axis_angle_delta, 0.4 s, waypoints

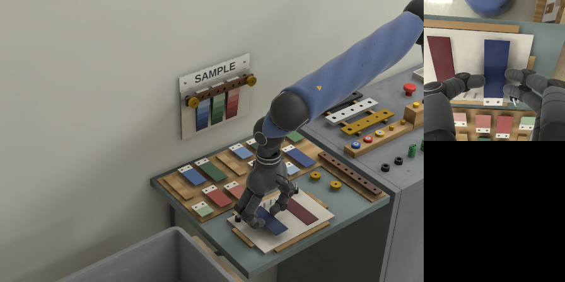R 597 25 33, 0 0 -100, 12 99 0, 32, tips 0 -27 158, 15 27 160, -15 27 160. Base. Camera -318 1038 1225, 61 -55 -57, -67 -74 0

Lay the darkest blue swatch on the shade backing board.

position: 0.0 0.0 -1.8; rotation: 0.45 -0.69 0.56 0.1; gripper: 1.7; thumb: 0.0 0.1 0.0; index: 0.0 -0.2 -0.1; middle: 0.0 -0.1 -0.1
base: 0.0 0.0 0.0
